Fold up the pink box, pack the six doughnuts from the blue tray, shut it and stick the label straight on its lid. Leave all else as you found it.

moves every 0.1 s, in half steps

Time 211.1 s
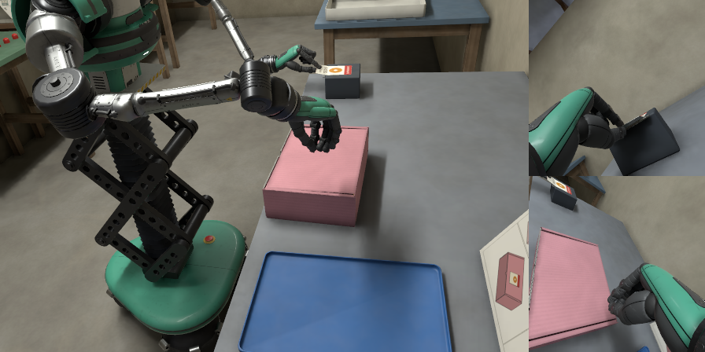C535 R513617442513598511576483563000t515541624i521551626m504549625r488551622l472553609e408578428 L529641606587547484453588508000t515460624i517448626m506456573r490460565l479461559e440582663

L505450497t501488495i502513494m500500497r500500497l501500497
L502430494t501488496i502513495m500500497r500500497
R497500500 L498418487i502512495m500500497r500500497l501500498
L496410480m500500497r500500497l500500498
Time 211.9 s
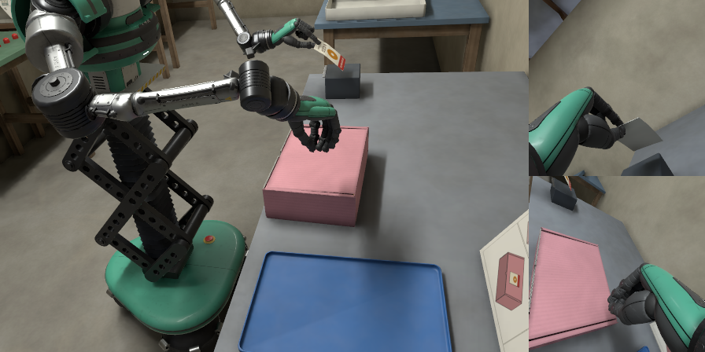C535 R513617442513598511576483563000t515541624i521551626m504549625r488551622l472553609e408578428 L527617589587547484453588509000t515459624i517449625m507456566r490460558l479460553e438575666

L487500385500504500500m500500497r500499498l500499498
L487500382500504500500
L487504385
L485502383500504500500m500499499r500499499l500499499
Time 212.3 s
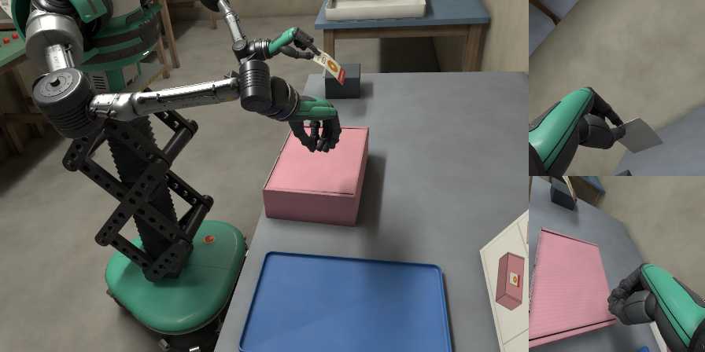C535 R513617442513599511576483563000t515541624i521551626m504549625r488551622l472553609e408578428 L525617565586548482453588510000t515459624i517449625m507456564r490459557l478459552e449587655

R500502500 L485502383500504500500e546554426
L487500385e544550419
L487502385502502501500t502488496r499499499e540546412
L485502383500504503500e534544407
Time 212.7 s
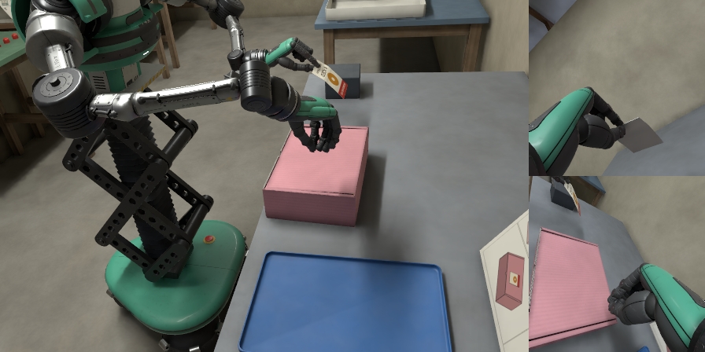C535 R513617442513598511576483563000t515541624i521551626m504549625r488551622l472553609e408578428 L523617541585548481453588511000t515459624i517449625m507455563r490458556l478458551e457598639

L485502383e529538403
L484502385500504500500e523534401
L484502385500504500500e518528398
L485502383e512522396
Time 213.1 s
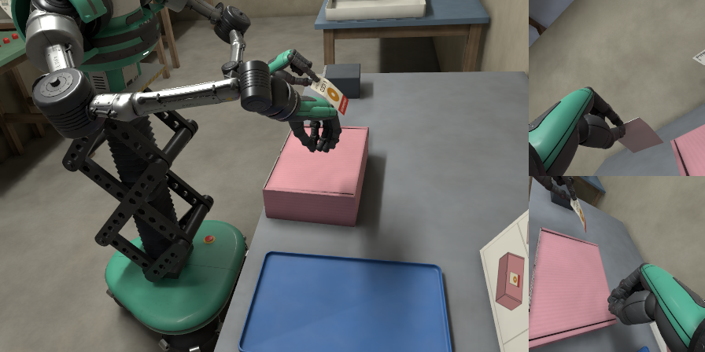C535 R513617442513599511576483563000t515541624i521551626m504549625r488551622l472553609e408578428 L520617518585549479453587512000t515459624i517449625m507455563r490458556l478458551e462605618

L487502385499504502500e507516392
L487502385e502510392
L487502385502504501500e494506391
L485502383e489498389
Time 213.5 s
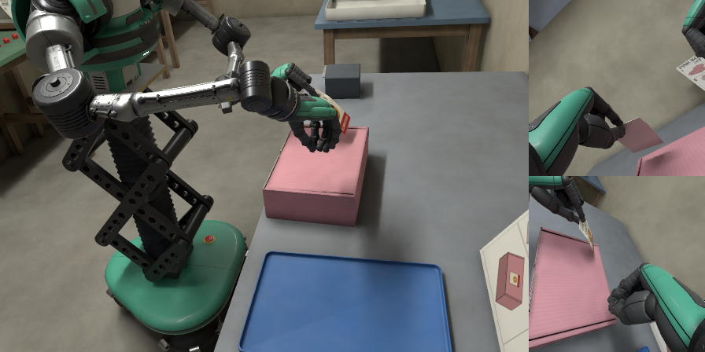C535 R513617442513599511576483563000t515541624i521551626m504549625r488551622l472553609e408578428 L518617494584550478452587513000t515459624i517449625m507455563r490458556l478458551e463608596

L486506389500504500500e482492393
L485512396499504502500e477490399
L484526422
L482546460
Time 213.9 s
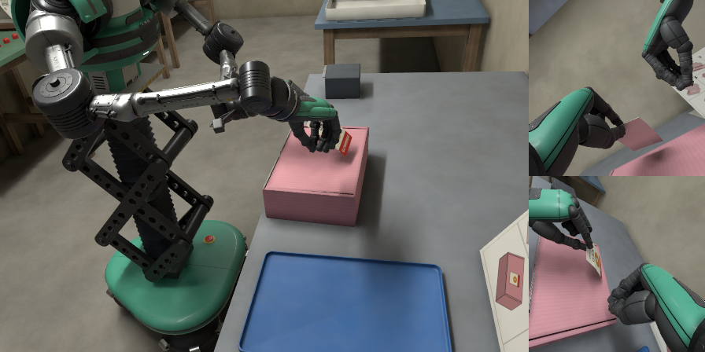C535 R513617442513598511576483563000t515541624i521551626m504549625r488551622l472553609e408578428 L514621475583550476452587514000t515459624i517449625m507455563r490458556l478458551e458606576

L480556493
L478554507
L475548510
L472548510
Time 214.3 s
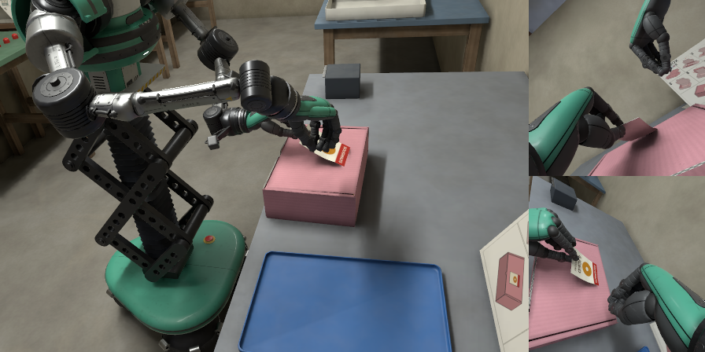C535 R513617442513598511576483563000t515541624i521551626m504549625r488551622l472553609e408578428 L509631476583550476452587514000t515459624i517449625m507455563r490458556l478458551e454610574

L478538507e492508503
hold
L499506502
hold
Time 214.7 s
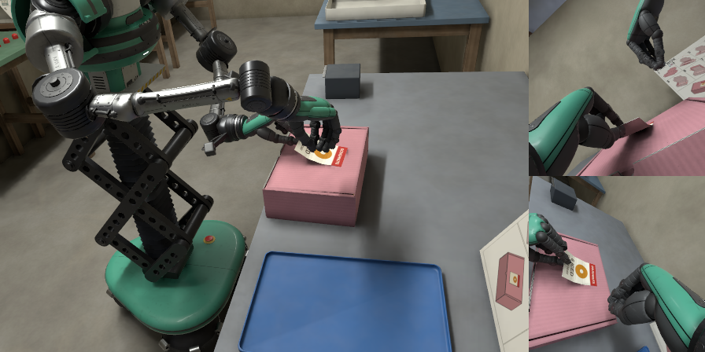C535 R513617442513598511576483563000t515541624i521551626m504549625r488551622l472553609e408578428 L507634476583550476452587514000t515459624i517449625m507455563r490458556l478458551e453611574

hold
L499502489511494496500
L499502477522488493500
L495502469529486491500
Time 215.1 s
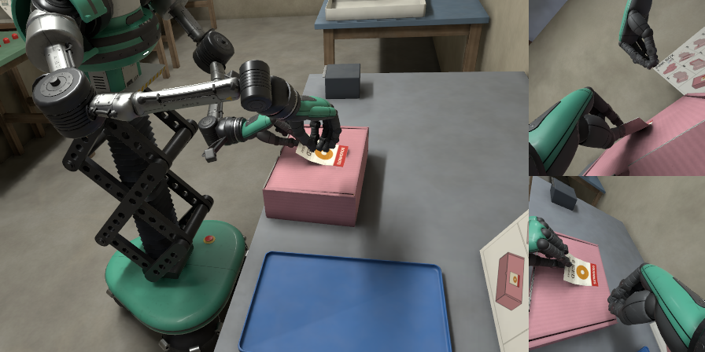C535 R513617442513598511576483563000t515541624i521551626m504549625r488551622l472553609e408578428 L507634474586549485454586520000t515459624i517449625m507455563r490458556l478458551e451610570

L495502472528486490500
L497502482518490492500
hold
L500502500502500501500
